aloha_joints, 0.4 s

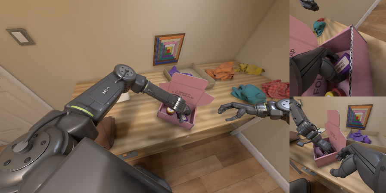R joints 76 52 -85 70 137 -67 -29, 541 -213 952, -46 44 -77, 69 72 0, 34, tips 13 16 104, 18 63 105, 3 63 105, -11 63 102, -23 65 92. L joints 84 15 -117 88 44 -38 51, 543 -36 820, 13 12 -98, -66 75 0, 40, tips 13 -11 105, 20 -63 106, 5 -63 105, -9 -36 47, -18 -36 43. Torso joints 721. Base. Head 27 48. Camera 125 34 1389, 59 30 -74, 45 -89 0
[1.471, 0.265, -2.036, 1.536, 0.776, -0.661, 0.883, 0.49, 0.013, -0.011, 0.105, 0.020, -0.063, 0.106, 0.005, -0.063, 0.105, -0.009, -0.036, 0.047, -0.018, -0.036, 0.043, 1.322, 0.900, -1.490, 1.230, 2.383, -1.162, -0.514, 0.42, 0.013, 0.016, 0.104, 0.018, 0.063, 0.105, 0.003, 0.063, 0.105, -0.011, 0.063, 0.102, -0.023, 0.065, 0.092, 0.721, 0.000, 0.000, 0.000, 0.469, 0.837]

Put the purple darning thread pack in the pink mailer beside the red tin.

[1.470, 0.266, -2.037, 1.535, 0.774, -0.660, 0.883, 0.47, 0.012, -0.011, 0.105, 0.020, -0.063, 0.106, 0.005, -0.064, 0.105, -0.009, -0.036, 0.047, -0.018, -0.036, 0.043, 1.322, 0.900, -1.490, 1.230, 2.383, -1.162, -0.514, 0.42, 0.013, 0.016, 0.104, 0.018, 0.063, 0.105, 0.003, 0.062, 0.105, -0.011, 0.062, 0.102, -0.024, 0.065, 0.092, 0.721, 0.000, 0.000, 0.000, 0.468, 0.837]
